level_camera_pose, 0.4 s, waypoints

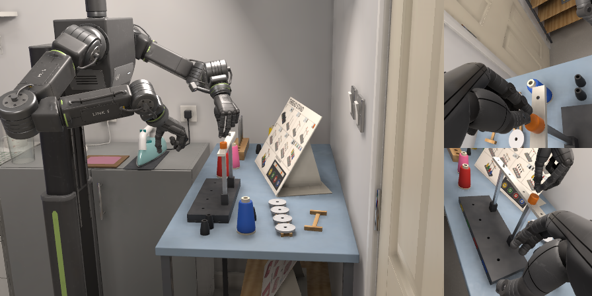R -158 355 1367, -18 94 29, 85 0 53, 40, tips 12 13 105, 20 65 106, 5 66 105, -8 34 55, -18 33 50. L -9 346 1478, -6 100 -2, -38 0 93, 0, tips 13 -37 104, 20 -43 105, 5 -41 105, -8 -35 49, -18 -34 44. Base. Camera 1449, -1 25 97, 100 3 0
R460589592482594529585500553040t500500500i500500500m500500500r500500500l500500500 L498586620494600498462500593000t500500500i500500500m500500500r500500500l500500500 B500500500

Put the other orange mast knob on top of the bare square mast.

Rr500500499 L498584620494600497462500593000t500497499i500502499m499501500r500501502l500501502
